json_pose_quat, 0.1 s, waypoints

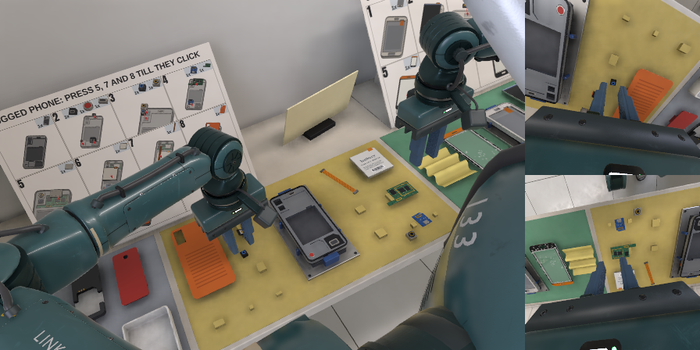R 381 -212 931, 0 0 -100, 0 100 0, 26. L 446 128 862, 0 0 -100, -9 100 0, 22. Base. Camera 39 223 1422, 66 -26 -70, -47 -87 -13
{"right": {"position": [0.381, -0.212, 0.931], "rotation": [0.002, 0.000, -1.000, -0.001], "gripper": 0.026}, "left": {"position": [0.446, 0.128, 0.862], "rotation": [0.002, 0.044, -0.999, 0.000], "gripper": 0.022}, "base": [0.000, 0.000, 0.000]}

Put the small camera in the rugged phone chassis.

{"right": {"rotation": [0.000, 0.000, -1.000, 0.000]}, "left": {"position": [0.445, 0.130, 0.844], "rotation": [0.003, 0.044, -0.999, -0.001]}}
